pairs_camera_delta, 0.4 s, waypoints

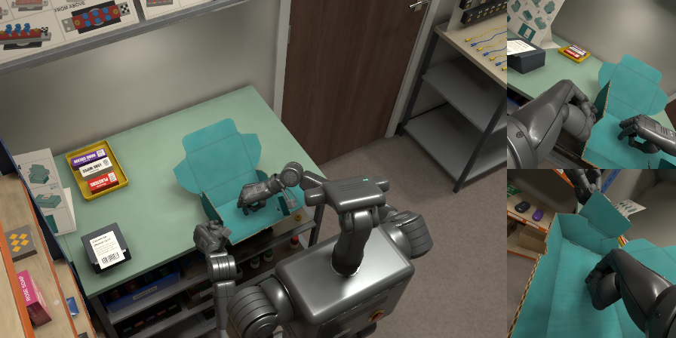R -23 150 1776, -27 63 72, -94 -2 -34, 0, tips 21 44 80, 18 46 123, 6 44 74, -10 40 66, -22 39 59. L -118 172 1632, 33 -31 89, 92 31 -23, 0, tips 21 -44 80, 17 -48 125, 6 -44 75, -10 -40 66, -22 -39 60. Base. Camera 2360, 2 -62 -78

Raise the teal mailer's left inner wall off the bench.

R: position x=+4 y=+9 z=+10 rotation rx=+0.0 ry=+0.9 rz=-0.8 thumb thumb_x=+0 thumb_y=+0 thumb_z=+0 index index_x=+2 index_y=-11 index_z=-5 middle middle_x=+0 middle_y=-1 middle_z=+1 ring ring_x=+0 ring_y=+0 ring_z=+0 little little_x=+0 little_y=+0 little_z=+0 | L: position x=-38 y=+62 z=-28 rotation rx=+0.0 ry=+0.2 rz=+0.1 thumb thumb_x=+1 thumb_y=+0 thumb_z=+0 index index_x=+0 index_y=+0 index_z=+0 middle middle_x=+0 middle_y=+0 middle_z=+0 ring ring_x=+0 ring_y=+0 ring_z=+0 little little_x=+0 little_y=+0 little_z=+0 | base forward=+0 left=+0 turn_left=+0.0
